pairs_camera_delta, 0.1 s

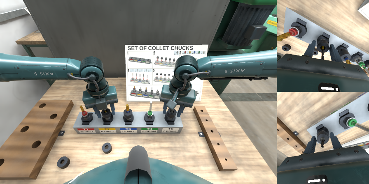R 138 83 482, 1 72 69, -96 -19 21, 46. L -133 87 481, 0 72 69, 96 -19 20, 46. Base. Head 0 44. Camera 502, 0 -72 -69

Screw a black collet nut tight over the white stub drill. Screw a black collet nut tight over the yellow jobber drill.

R: position x=+0 y=+1 z=-1 rotation rx=+0.0 ry=-19.8 rz=-19.1 | L: position x=+1 y=+0 z=+0 rotation rx=+0.0 ry=-20.2 rz=-19.4 | base forward=+0 left=+0 turn_left=+0.0
